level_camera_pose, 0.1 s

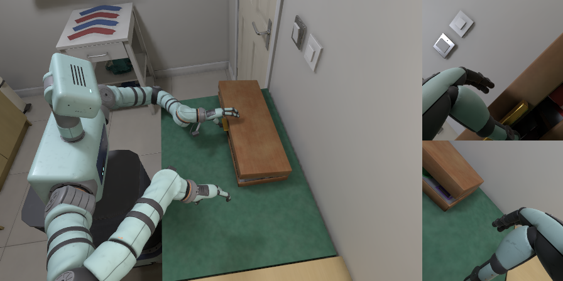R -47 731 310, 9 100 1, 99 -9 13, 81, tips 13 -11 103, 18 88 105, 3 90 105. L 29 787 695, 70 71 9, -70 70 -9, 75, tips 13 5 104, 18 -83 105, 4 -83 105. Base. Camera 883, -5 80 60, 100 7 0
R488683328509600501599491513081t500500500i500500500m500500500 L507697424570571509430570491075t500500500i500500500m500500500 B500500500

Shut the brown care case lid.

Ri500501500 L507700424570571509429570491074t499499501
